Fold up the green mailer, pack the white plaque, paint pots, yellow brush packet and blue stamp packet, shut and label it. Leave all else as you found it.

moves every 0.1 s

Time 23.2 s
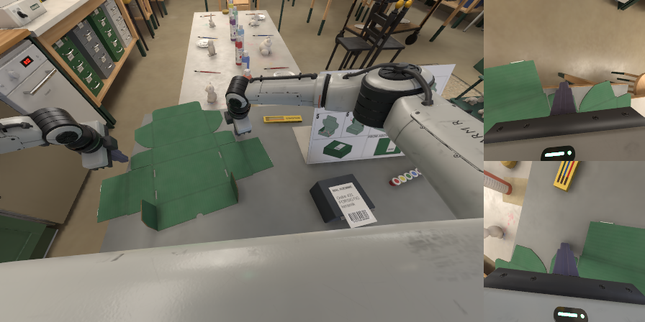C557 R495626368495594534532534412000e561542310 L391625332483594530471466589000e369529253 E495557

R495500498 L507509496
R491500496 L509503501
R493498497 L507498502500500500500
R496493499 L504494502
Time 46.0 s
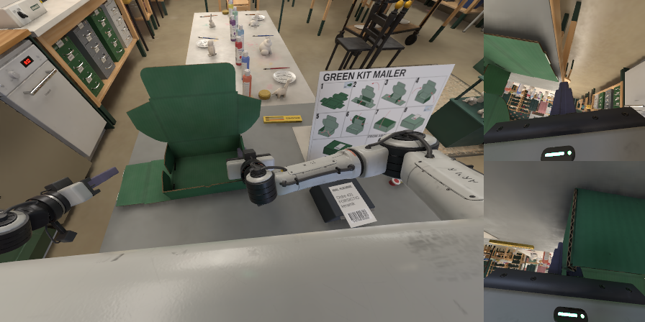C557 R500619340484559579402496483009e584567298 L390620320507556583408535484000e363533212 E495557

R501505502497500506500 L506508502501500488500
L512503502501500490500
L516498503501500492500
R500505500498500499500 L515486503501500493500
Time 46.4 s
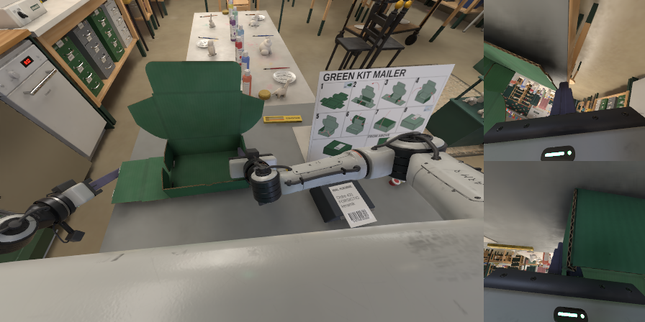C557 R500619340481559579402492483009e586568297 L395622320515552584414549485000e363535214 E495557

R499506500499500498500 L516475503501500493500
R498506499499500497500 L524474504501501494500
R498506499499500497500 L530483505501501495500
R498506499499500497500 L526499505
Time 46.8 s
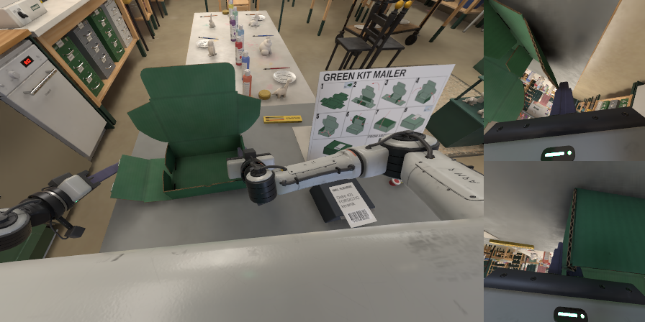C557 R500619340485559579401498483009e583568298 L401613322519550585418556485000e363533211 E495557

R498506499499500498500 L521513504
L515517503
L514517501
L518508501
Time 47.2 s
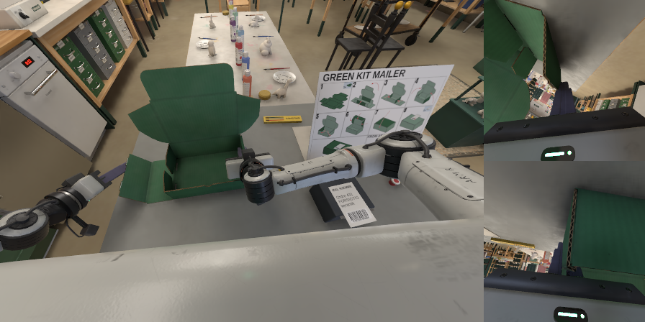C557 R500619341487559580401501483009e582568299 L406615324518548586419557485000e363535217 E495557

L523496502497503499540
L529486503498503499540
L528478504500502500540
L525476505500501501540
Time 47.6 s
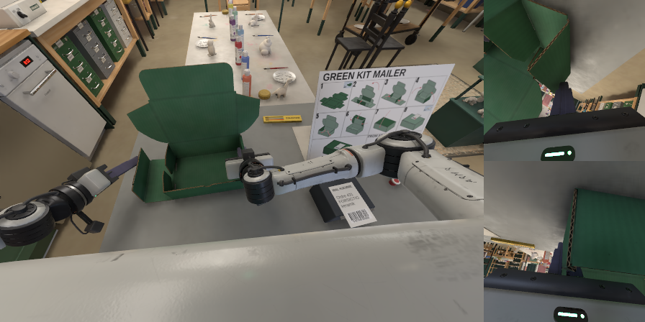C557 R500619340487559580401501483009e582568299 L415608324520549585419557486004e363535217 E495557

L525480505500500502540
L525485505500500504523
L524489505499501506500
L521493505498501508500
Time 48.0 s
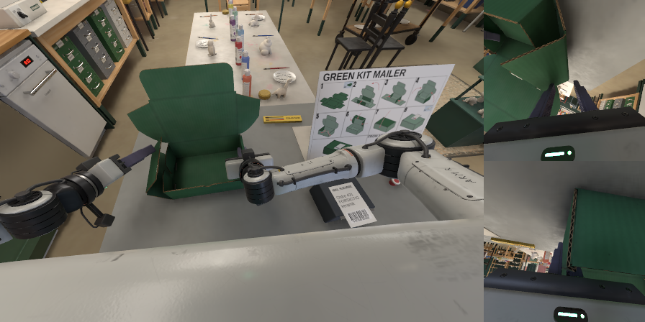C557 R500619340487559580401501483009e582568299 L425602326517551585417553485048e363536225 E495557

L521497504498500509500
L526510505498500511500
R498506499 L531520506497501513500
L527518505497500514500
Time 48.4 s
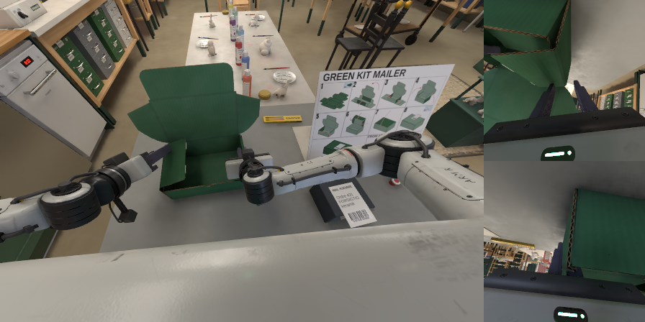C557 R500619340487559580401501484009e582568299 L435603328510555583410540484049e366541245 E495557

L517512503497500515500
L508511502496500517500e522506542
L503512502496500518478e524504539
L500515502497500517500
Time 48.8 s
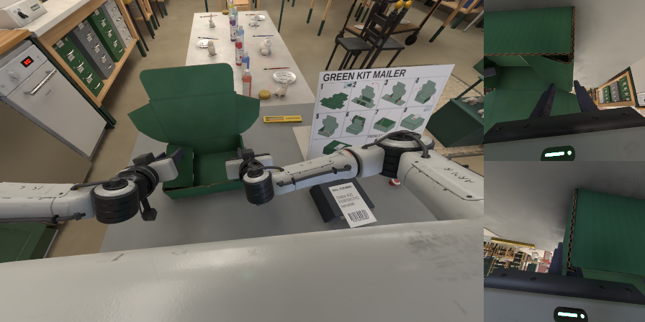C557 R500619340487559580401501484009e582568299 L443608329494559580402513483049e376545264 E495557

L497518502497500514500
L493522502498499508500
L490523501
L491521501
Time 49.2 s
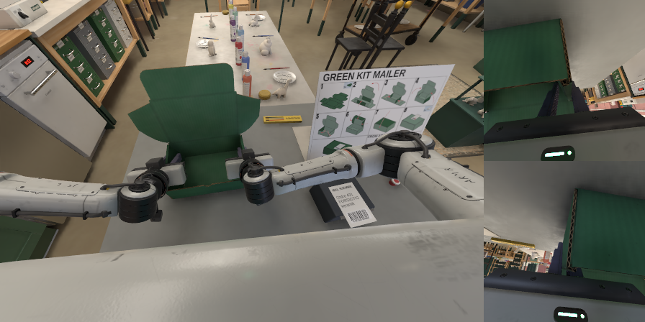C557 R500619340487559580401501484009e582568299 L441615329485559579402499482028e380548269 E495557

L490518502
hold
L497503501
hold
L499501501500500500473
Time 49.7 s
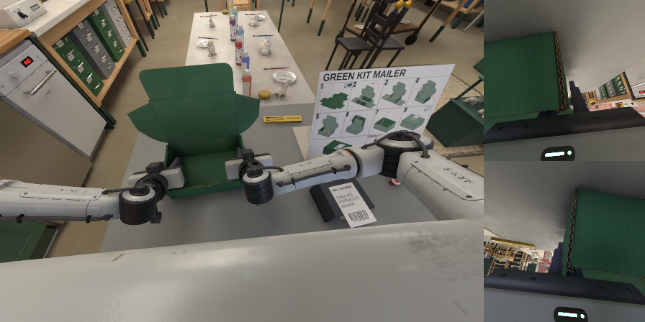C557 R500619340487559580401501484009e581568299 L438620329486560579402500483027e379550267 E495557

L499502501
hold
hold
L499501500
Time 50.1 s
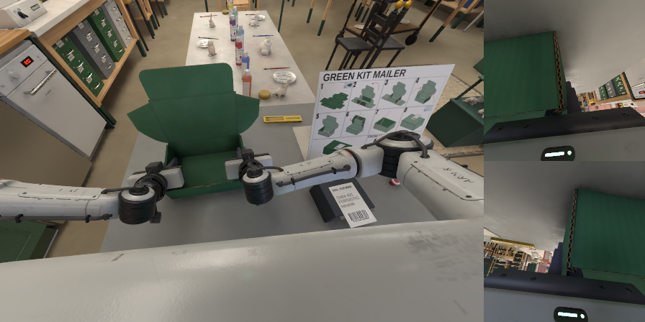C557 R500619340487559580401500483009e582568299 L438620329487560579401500483009e379550267 E495557

hold
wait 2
R499507500498499500507 L501503501500500500497
R499509501 L501505501e504501504
R499512501 L501507501e504500505
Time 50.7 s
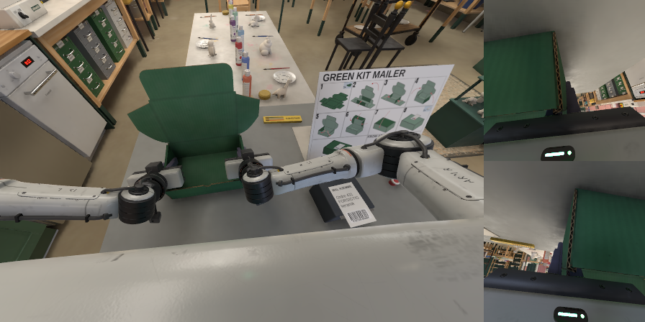C557 R500620341487559580401501483010e581568299 L438620330486560579401500483009e379549267 E495557

R499514501 L501510501500500500507e504503504
R499514501 L501512501e503506502
R499514501 L501513501e503508501
R499514502 L500513501
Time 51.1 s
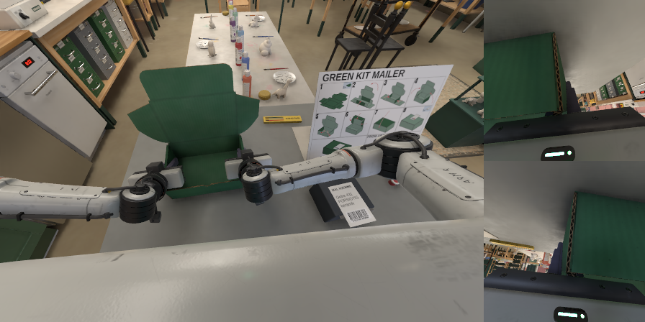C557 R499621341487560579401501483010e581568299 L438621330486561578401500483010e379549268 E495557

R499514502 L501514501
R499514502e500502499 L501514502
R499514502500499501535 L501514502501499500534
R499515502 L500514502
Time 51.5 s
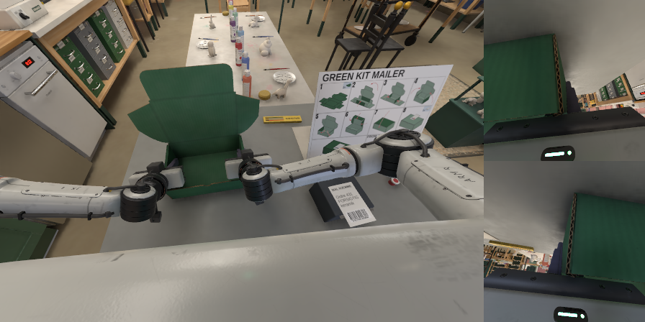C557 R500622341487561578401500483010e581567300 L438622330486562577401500483010e379549269 E495557

R499515502 L500515502502500500500
R499514503
R500512504504500500500 L500515502
R502512505505501497500 L498513503504499504500
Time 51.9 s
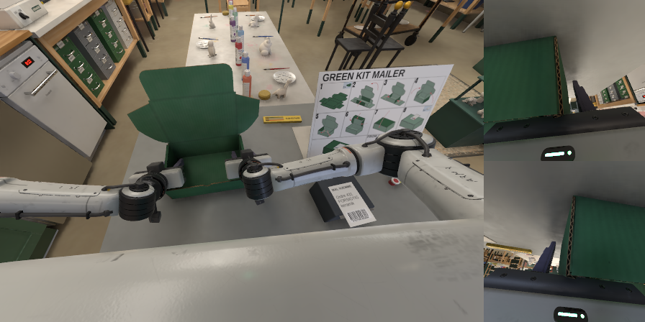C557 R499623340486564576402500482045e582567300 L438623329488564576401501484044e379549268 E495557

R504512505506501494500 L496513503504499508500
R505513506507501492500 L494513503504499511500
R506513506508501490500 L493513503504499513500
R506513506508501490500 L493514503504498512500
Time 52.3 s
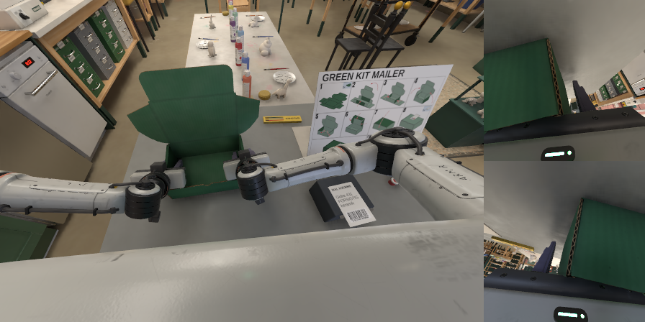C557 R500623341492564576402511481045e578567301 L437623329482564574402490485044e381549271 E495557

R505513506507501492500 L494514503505498510500
L495513503506498508500
R502513506507502498500
L496514503
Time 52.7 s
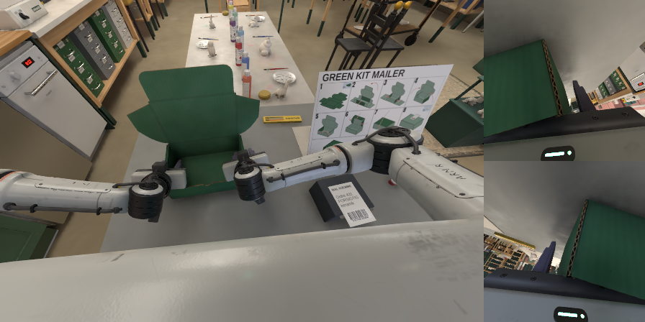C557 R501623341496564577404518480045e577567302 L436623329479563574402483486044e382550272 E495557

R502513505
R502511505 L496512503
R501502506506503502500 L498503505506497501500e505506505
R499492506505503505500 L499492506506497498500e501501501
R497484504503505507500 L501485505505496496500e500498500
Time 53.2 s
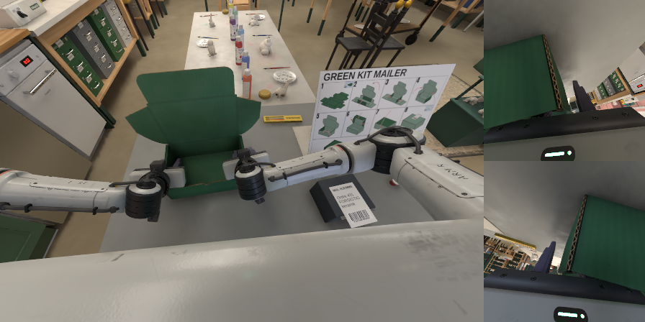C557 R501621340495563577402514483045e578566300 L436620329479563575402487484044e382548271 E495557

R496482499501505508500 L505483501503495494500e500496501
R497489496500503505500 L504489498502497496500
hold
hold
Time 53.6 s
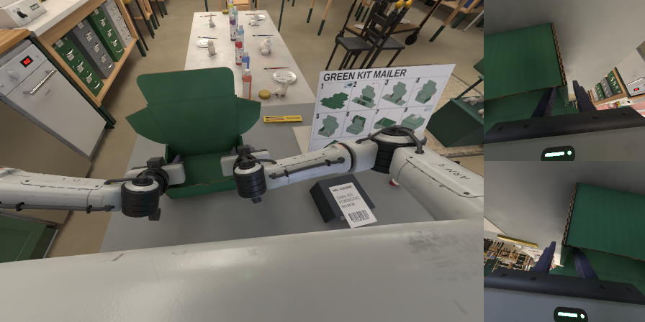C557 R500617339494563577401508487045e578566300 L437617329480563575402492480044e381547271 E495557

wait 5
L500501500
hold
hold
R500500500
R500495500e499492501 L500496500e501495500
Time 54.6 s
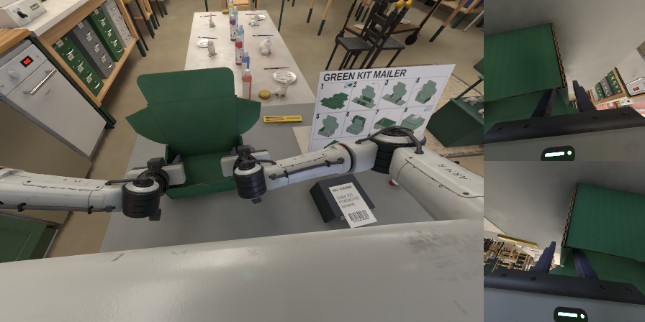C557 R500617340494563578401508487045e578567300 L437617329480563575402492480044e381548271 E495557

R500487501e499484501 L500488500e501487500
R500482500e499480501 L500481500e500481500
R500483499e499482500 L500482500e500482500
R500487500e500487500 L500487500e500487500
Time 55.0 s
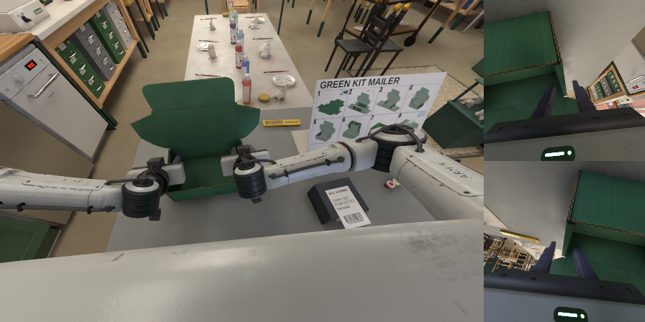C557 R500617340494563578401508487045e577566301 L437617329480563575402492480044e381547271 E495557

Re500495499 Le501494500
hold
hold
hold
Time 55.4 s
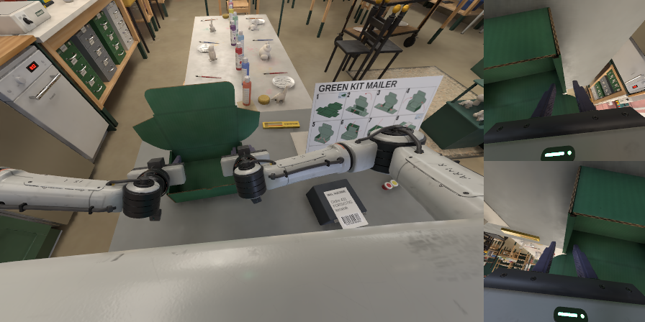C557 R500618340495563578401508487045e577566300 L437618329480563575402492480044e382548271 E495557

hold
R507484490495501500500 L498488497493500497500
R516472481489502500500 L497477493486500494500
R528478477485503500500e524484500 L495477490485504495500
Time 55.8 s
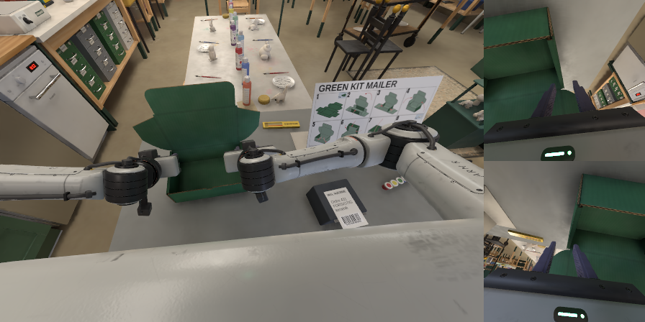C557 R505610334495571571401506488045e580564301 L437611327484573567402495482044e378542268 E495557

R539491478483504500500e535486494 L492485489488509498500
R546498476482504500500e544487487 L490491490491513502500
R550500474482503500500 L489495491492516504500
R552500474482503500500 L488498491492517505500
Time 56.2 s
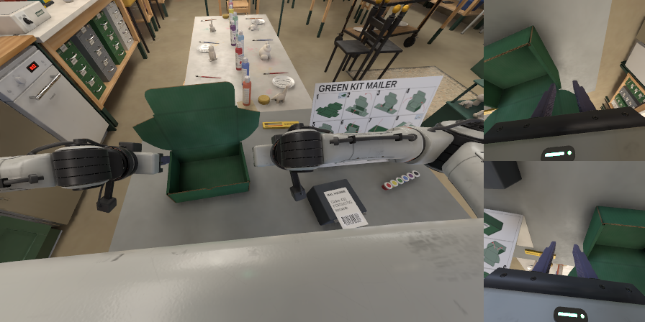C557 R525609324498587550400503491045e598558296 L432608322494581558401490504044e370534256 E495557

R553500474482503500500 L486498490493517505500
R553500473482504500500 L486498490493517505500
R553500473481504500500 L486498490493517505500
R552500473481503499500 L486498490493517505500
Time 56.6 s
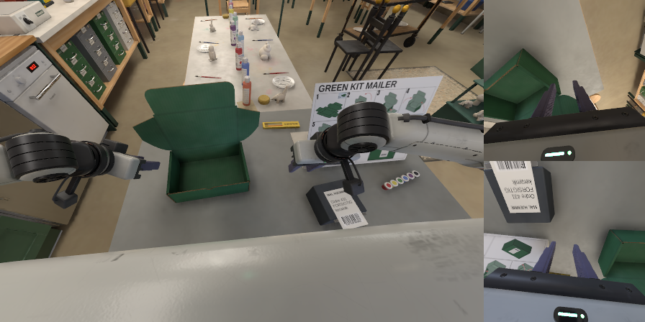C557 R548608313499597525400500496045e619550280 L426607318502587550406485530044e365531243 E495557

R551500474482503499500 L486498490493517505500
R545500477484503500500 L488499491494515504500
R538500480487503500500 L490499493495513504500
R527500486491502500500 L492499496496509503500
